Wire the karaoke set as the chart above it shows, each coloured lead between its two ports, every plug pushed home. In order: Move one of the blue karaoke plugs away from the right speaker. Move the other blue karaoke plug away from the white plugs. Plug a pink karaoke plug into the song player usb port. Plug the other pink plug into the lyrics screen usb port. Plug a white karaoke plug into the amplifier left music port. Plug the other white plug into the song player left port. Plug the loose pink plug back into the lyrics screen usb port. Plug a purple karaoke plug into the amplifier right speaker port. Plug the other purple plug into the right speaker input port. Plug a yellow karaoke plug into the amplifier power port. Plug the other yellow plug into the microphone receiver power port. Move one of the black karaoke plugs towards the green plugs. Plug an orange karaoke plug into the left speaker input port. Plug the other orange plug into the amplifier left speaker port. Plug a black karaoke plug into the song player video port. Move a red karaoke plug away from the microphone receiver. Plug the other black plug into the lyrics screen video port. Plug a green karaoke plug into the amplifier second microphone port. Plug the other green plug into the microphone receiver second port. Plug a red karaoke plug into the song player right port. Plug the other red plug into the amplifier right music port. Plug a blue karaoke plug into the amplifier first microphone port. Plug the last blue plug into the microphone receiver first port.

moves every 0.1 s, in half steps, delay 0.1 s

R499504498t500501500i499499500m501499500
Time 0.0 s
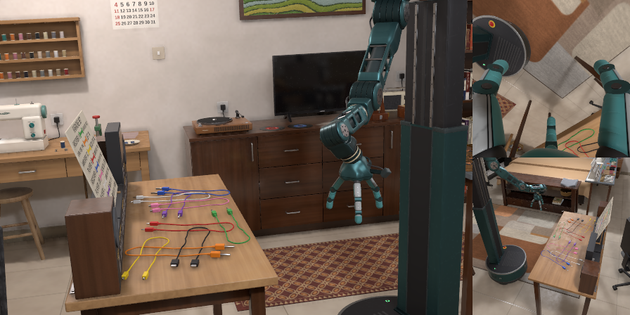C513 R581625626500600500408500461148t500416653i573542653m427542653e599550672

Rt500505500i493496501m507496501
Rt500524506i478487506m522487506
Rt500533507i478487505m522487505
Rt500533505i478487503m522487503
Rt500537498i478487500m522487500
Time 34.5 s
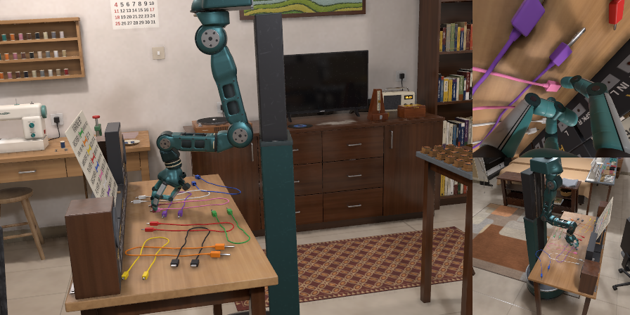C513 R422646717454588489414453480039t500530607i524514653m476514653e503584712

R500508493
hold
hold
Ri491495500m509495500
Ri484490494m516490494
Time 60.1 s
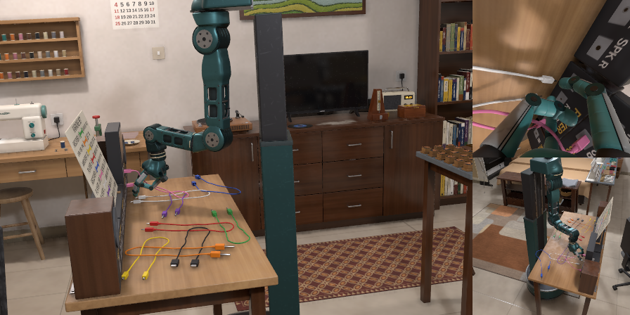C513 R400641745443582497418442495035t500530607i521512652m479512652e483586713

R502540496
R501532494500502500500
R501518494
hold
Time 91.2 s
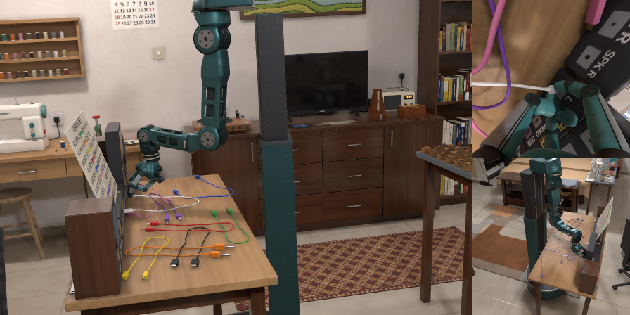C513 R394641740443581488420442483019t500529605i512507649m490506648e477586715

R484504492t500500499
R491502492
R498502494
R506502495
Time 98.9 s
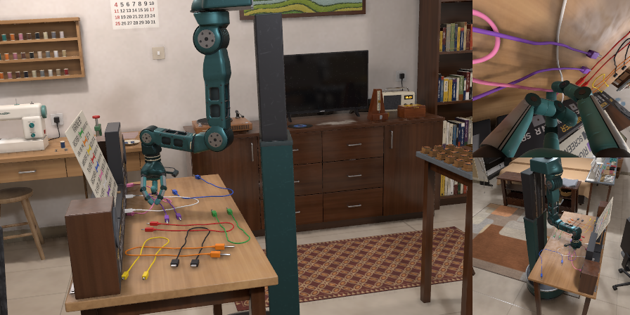C513 R418641718504582443506442418015t500529606i508505653m492505652e484586712

Rt500500498
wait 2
R511502512
R522502533
R530502545t500500501
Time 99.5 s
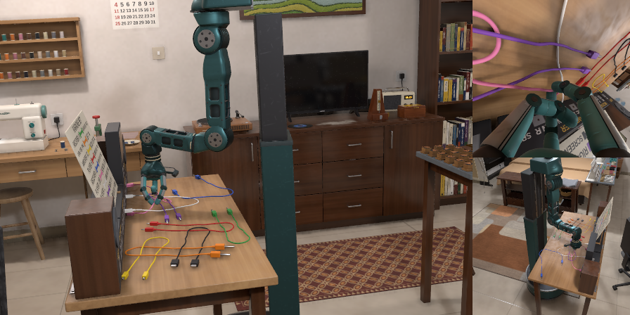C513 R419641719504582443506442418015t500529605i508505653m492505652e484586712

R532504546t500500502
R535504544
R536504543
R538502542
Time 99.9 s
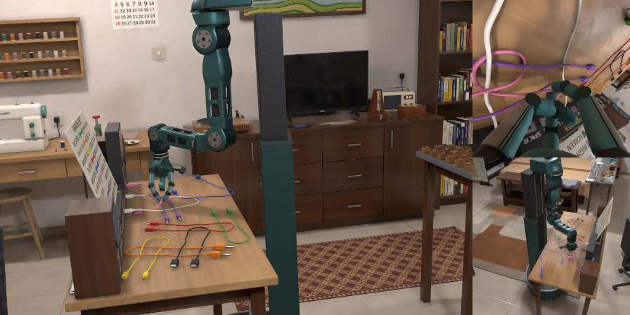C513 R425641729504581442506442419015t500529606i508505653m492505652e486586711

R537504540t500500498
R533512535
R526522525
R515528511
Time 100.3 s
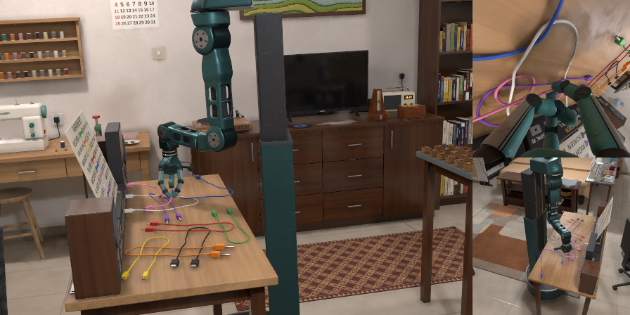C513 R432642738504582442506442419016t500529605i508505653m492505652e486586710

R507528502t500500501
R502520496
Rt500500502
Rt500500501
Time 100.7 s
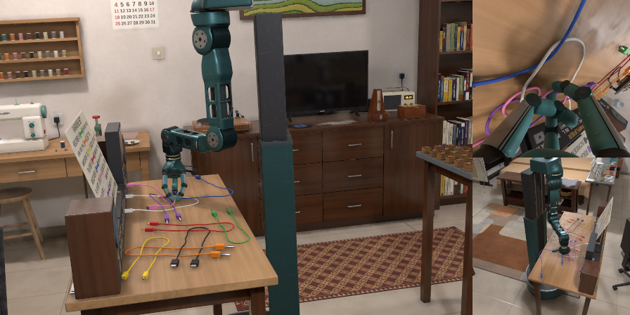C513 R434646741504582442506442419016t500529605i508505653m492505652e486586710

R502502496
hold
Rt500500498
hold
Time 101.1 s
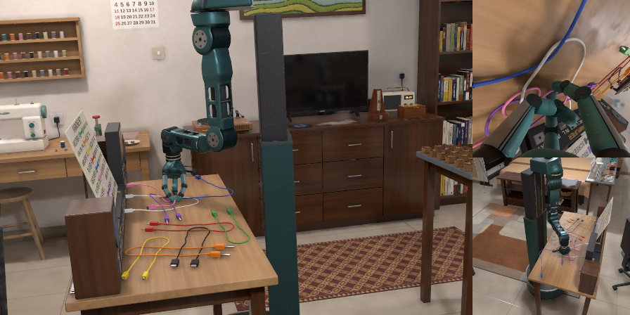C513 R434646741504582443506442419016t500529607i508505653m492505652e486586710

R502502499
hold
Rt500500501
hold
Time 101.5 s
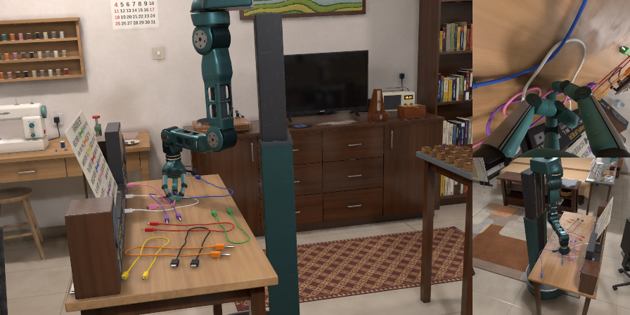C513 R434646741504582443506442418016t500529605i508505653m492505652e486586710

Rt500500502
Ri509505499m491505500
Ri509505500
hold
Rt500500498
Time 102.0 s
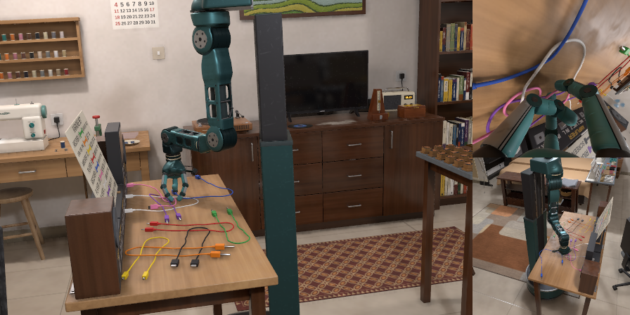C513 R434646741504582443506442418026t500529607i515509652m485509652e486586710

hold
hold
hold
Rt500500501
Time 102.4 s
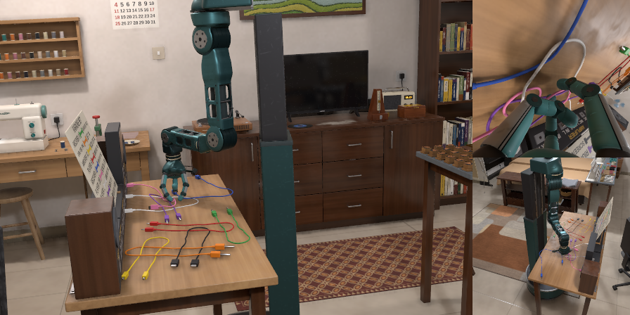C513 R434646741504582443506442418029t500529605i517510653m483510652e486586710

hold
Rt500500502
Rt500500501
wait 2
R501484494
R501466494
R502462496
